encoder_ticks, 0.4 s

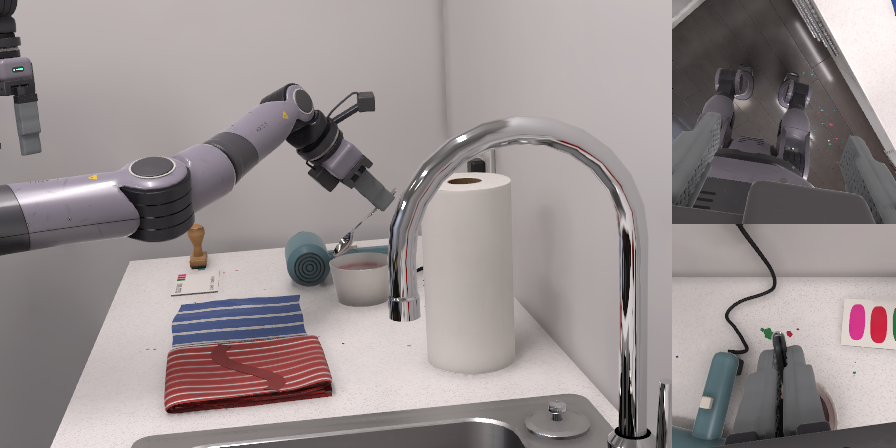R joints 89 41 -72 54 55 -67 -136, 703 -444 159, 65 -25 -71, -46 -88 -11, 8. L joints 133 -2 -93 75 133 -97 79, 338 -54 281, 0 0 -100, 0 -100 0, 94. Torso joints 368. Camera -432 -1323 465, 74 63 -23, 64 -77 -7
3065,2511,1233,2663,2669,1290,499,8,3565,2029,991,2904,3562,946,2942,94,368

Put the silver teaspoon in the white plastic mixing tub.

3082,2408,1251,2454,2720,1409,241,0,3565,2029,991,2904,3562,946,2942,94,368
